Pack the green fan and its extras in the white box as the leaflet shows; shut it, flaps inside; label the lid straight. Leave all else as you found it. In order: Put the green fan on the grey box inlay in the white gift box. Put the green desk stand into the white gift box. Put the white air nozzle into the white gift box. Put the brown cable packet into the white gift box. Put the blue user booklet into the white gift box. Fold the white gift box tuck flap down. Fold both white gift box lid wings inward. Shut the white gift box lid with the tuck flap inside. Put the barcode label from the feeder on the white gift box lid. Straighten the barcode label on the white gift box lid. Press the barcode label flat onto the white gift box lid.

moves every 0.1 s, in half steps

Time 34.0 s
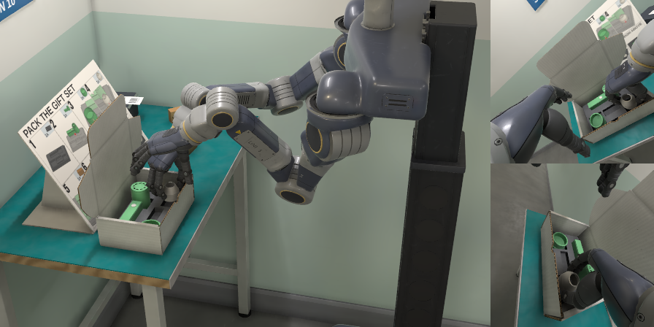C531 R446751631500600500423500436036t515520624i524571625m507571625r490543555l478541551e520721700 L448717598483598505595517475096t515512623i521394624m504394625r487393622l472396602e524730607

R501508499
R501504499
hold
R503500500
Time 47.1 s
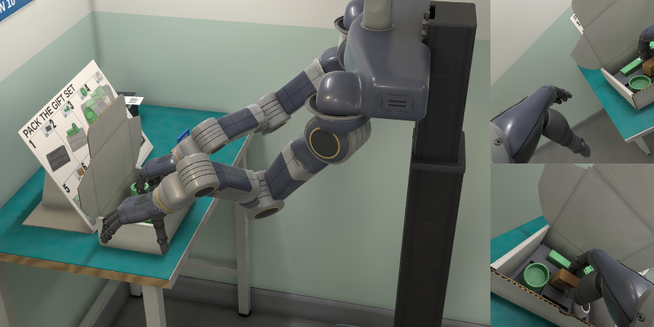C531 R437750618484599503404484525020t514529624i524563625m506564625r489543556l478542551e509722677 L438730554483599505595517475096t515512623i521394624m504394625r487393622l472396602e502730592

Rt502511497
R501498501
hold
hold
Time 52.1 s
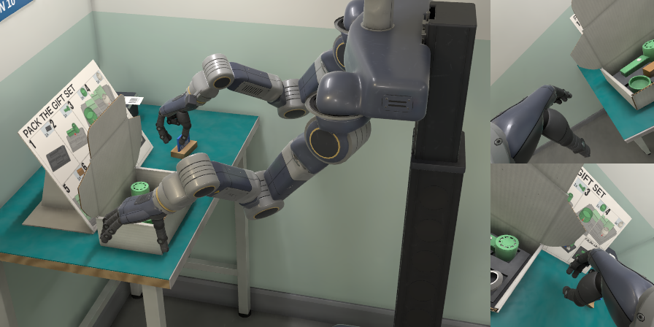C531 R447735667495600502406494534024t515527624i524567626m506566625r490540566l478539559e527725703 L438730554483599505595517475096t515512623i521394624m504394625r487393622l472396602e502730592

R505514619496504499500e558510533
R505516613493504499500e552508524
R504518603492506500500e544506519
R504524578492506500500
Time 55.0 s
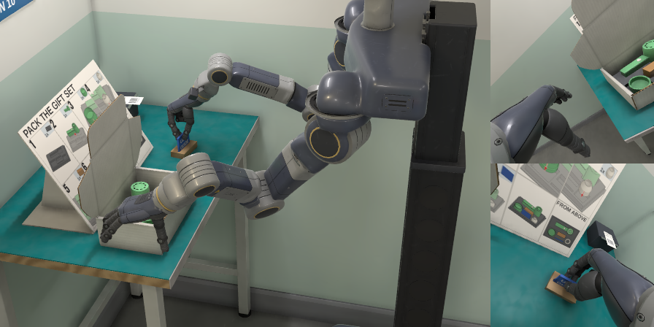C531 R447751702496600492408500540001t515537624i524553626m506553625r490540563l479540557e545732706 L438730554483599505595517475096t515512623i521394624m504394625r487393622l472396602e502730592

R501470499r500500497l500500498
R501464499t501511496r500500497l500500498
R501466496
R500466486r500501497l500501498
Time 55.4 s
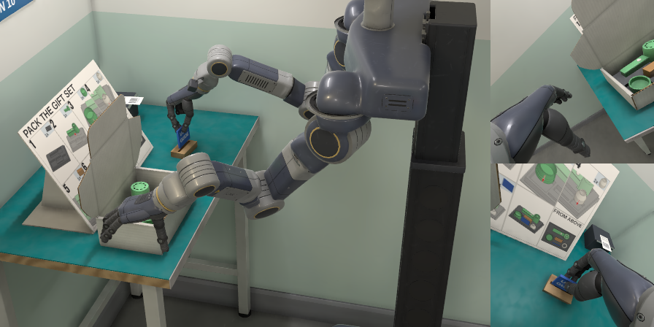C531 R447744702496600492408500540001t515537624i524552626m506553625r490540560l479540555e542729708 L438729554483599505595517475096t515512623i521394624m504394625r487393622l472396602e502730592

R500466469499498499500e477480511
R495464435499498496500e460478505
R491464405499496496500r500501498l500501498e443478494
R489460387500496497500e434474484
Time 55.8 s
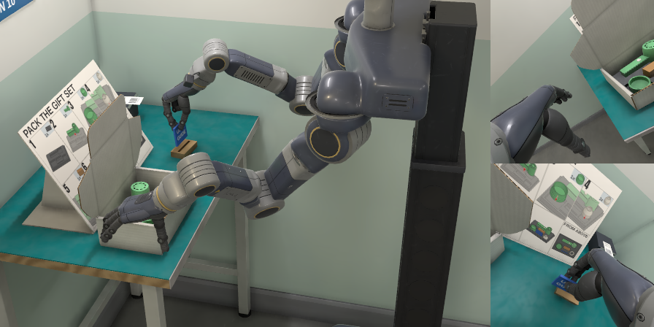C531 R446737689498600491408502538000t515537624i524552626m506553625r490541558l478541553e534725708 L438730554483599505595517475096t515512623i521394624m504394625r487393622l472396602e502730592

R489458381499496496500e427468477
R491456383497494494500r500501499l500500499
R492456384499492493500
R501466381497490494500
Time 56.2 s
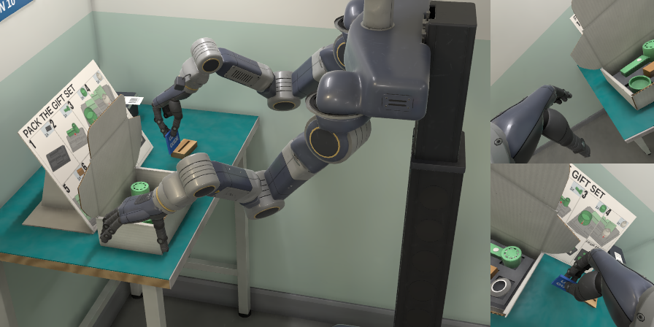C531 R444729666502600491407505535000t515537624i524552626m506553625r490542556l478542551e517718701 L438730554483598505595517475096t515512623i521394624m504394625r487393622l472396602e502730592

R509480381497490497500e445478453
R508492380499494501500e452482446
R505502377500498503500e455486435
R502518377501500504500e464492429
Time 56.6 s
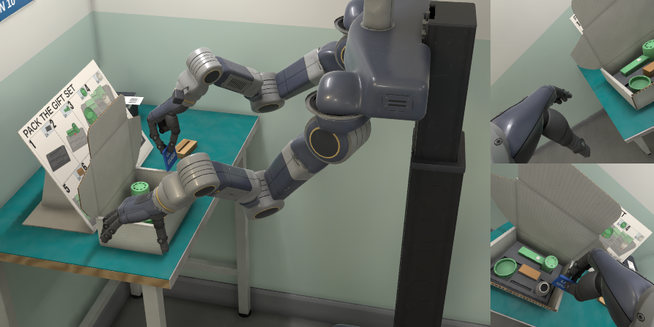C531 R445725636504599490405506530000t515537624i524552626m506553625r490543556l478542551e506713689 L438730554483599505595517475096t515512623i521394624m504394625r487393622l472396602e502730592

R502536385501500507500e478502432
R503558412501500507500e498518449
R505572442501500507500e512528469
R503560472501500507500e516524487
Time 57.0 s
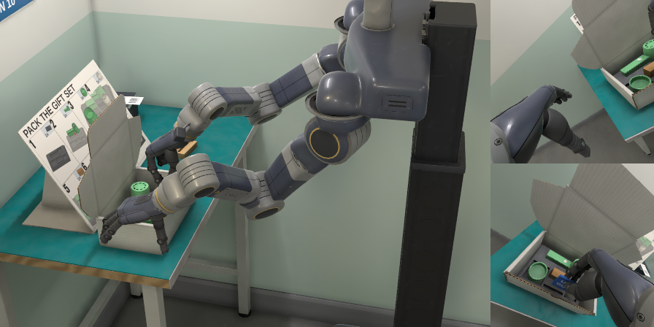C531 R445737616499600492405502530000t515537624i524552626m506553625r490543556l478542551e504716677 L438730553483599505595517475096t515512623i521394624m504394625r487393622l472396602e502730592

R503538492
R503522500
R503512500
R501506501
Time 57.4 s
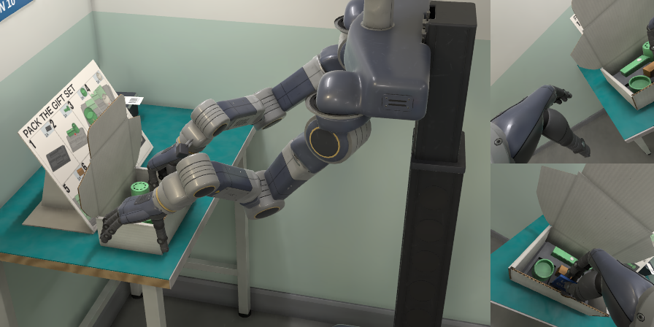C531 R445744614497600492405500530000t515537624i524552626m506553625r490543556l478542551e506719676 L438730554483598505595517475096t515512623i521394624m504394625r487393622l472396602e502729592

R501502501
R501500501
R503500500
hold
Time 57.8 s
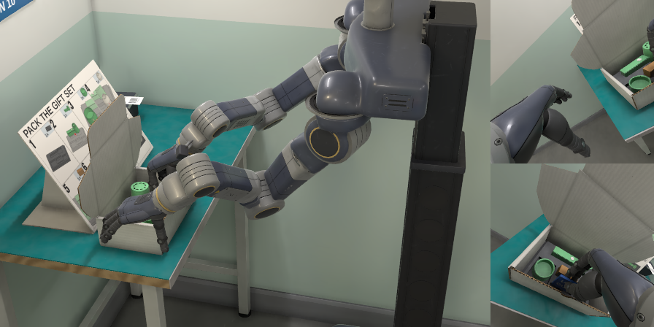C531 R445744615497600492405500530000t515537624i524552626m506553625r490543556l478542551e507719676 L438730554483599505595517475096t515512623i521394624m504394625r487393622l472396602e502729592

hold
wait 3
R503498503
hold
R503500503
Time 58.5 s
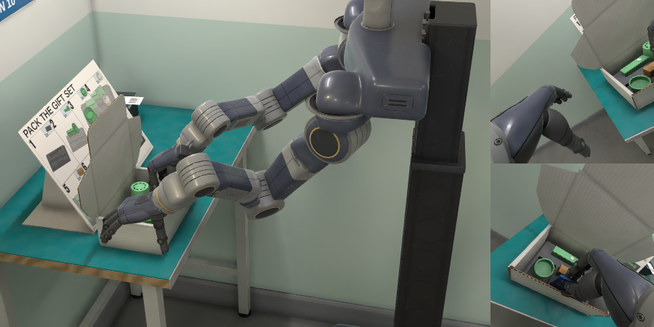C531 R445744615497600492405500530000t515537624i524552626m506553625r490543556l478542551e507719677 L438730554483599505595517475096t515512623i521394624m504394625r487393622l472396602e502729592

hold
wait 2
R500502500
R499508501500498503500
R500510500
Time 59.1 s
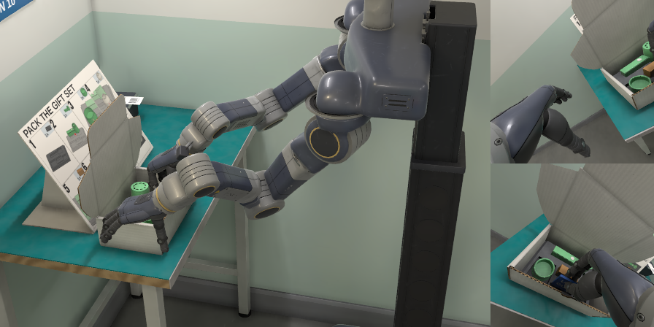C531 R445745615497600492405499530000t515537624i524552626m506553625r490543556l478542551e507720677 L438730554483599505595517475096t515512623i521394624m504394625r487393622l472396602e502729592

R501508501
R503506500
R503506500
R501508501
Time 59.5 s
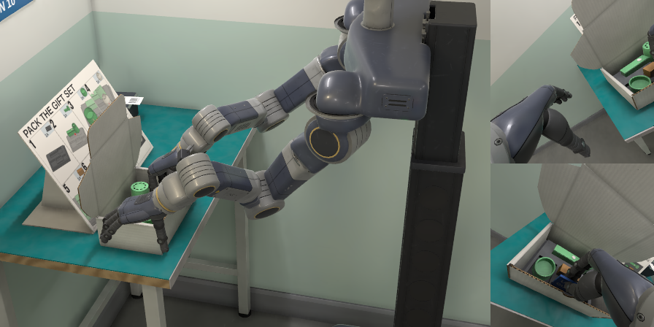C531 R445747615496600492404499529000t515537624i524552626m506553625r490543556l478542551e508721677 L438730554483599505595517475096t515512623i521394624m504394625r487393622l472396602e502729592

R501508501
R501506501
R503504500
hold
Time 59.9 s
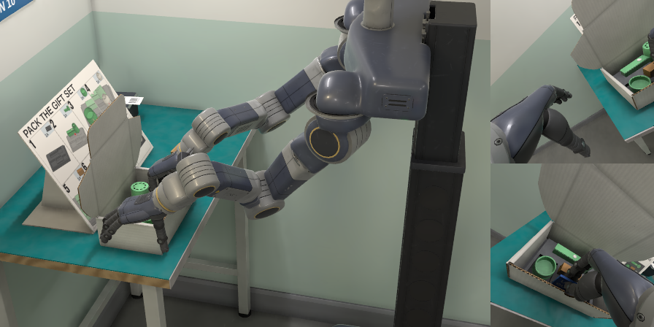C531 R445749615496600492404499529000t515537624i524552626m506553626r490543556l478542551e509722677 L438730554483599505595517475096t515512623i521394624m504394625r487393622l472396602e502729592

hold
hold
R500498500t500506498i499496498m500497498
R499498501t500501500i500499500m500499500
R499498501t500499500i500502500m500501500
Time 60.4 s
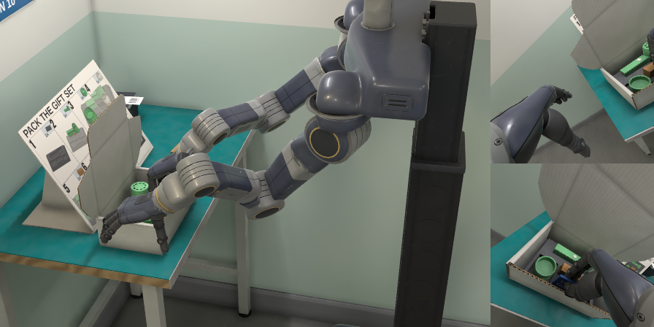C531 R444749615496600492404499529002t515536624i524553626m506553626r490543556l478542551e509721677 L438730554483599505595517475096t515512623i521394624m504394625r487393622l472396602e502729592

R499496501t500498500i500503500m500503500
R499490501t500497500i500505501m500504500
R501482501t500495500i500508500m500507500r500499502l500499501
R503470500t500497500r500499504l501498504
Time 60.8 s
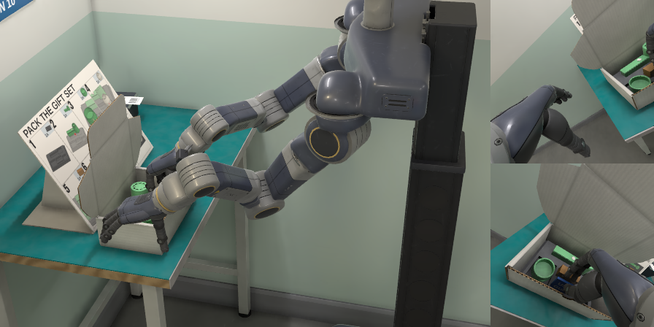C531 R444746615496600492404499529012t515532624i524559626m506559626r490542557l478541551e508721677 L438730554483599505595517475096t515512623i521394624m504394625r487393622l472396602e502729592

R506458500t501500500l501497504
R506448500t500502500r500499506l501499505e479476498
R506446500m501500500e477472500
R506464500t500501500i500499500r500499505l500500503
